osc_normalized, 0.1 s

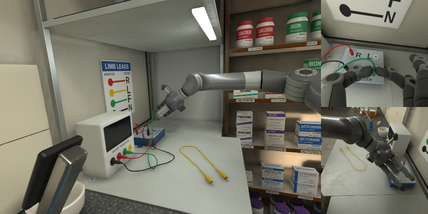R 854 315 126, 52 59 -62, 79 -61 8, 6, tips 0 -16 158, 30 95 176, 0 13 160, -30 95 176. Base. Camera -29 563 352, 94 -29 -19, -30 -95 -6

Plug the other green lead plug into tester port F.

[0.046, 0.015, -0.032, 0.054, -0.019, 0.003, 1.00, 0.000, 0.000, 0.000, 0.000, 0.000, 0.000, 0.000, 0.000, 0.000, 0.000, 0.000, 0.000, 0.000, 0.000, 0.000]
